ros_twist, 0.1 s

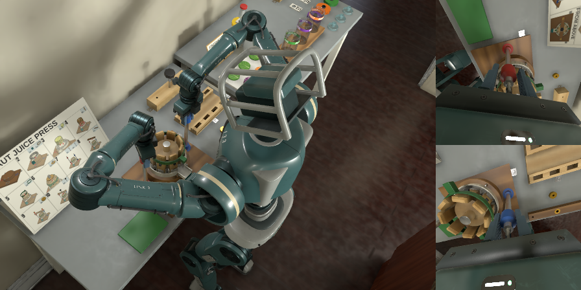R 361 -83 217, -1 0 -100, -5 -100 0, 29. L 362 153 218, 1 0 -100, 89 -45 1, 40. Base. Camera -175 659 1395, 26 -50 -82, -80 -59 11

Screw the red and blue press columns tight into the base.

right_twist: {linear: {x: -0.004, y: 0.000, z: -0.001}, angular: {x: 0.03, y: 0.01, z: -2.19}}
right_gripper: {position: 0.019}
left_twist: {linear: {x: 0.000, y: 0.000, z: 0.000}, angular: {x: -0.03, y: 0.03, z: 1.09}}
left_gripper: {position: 0.019}
cmd_vel: {linear: {x: 0.000, y: 0.000}, angular: {z: 0.00}}
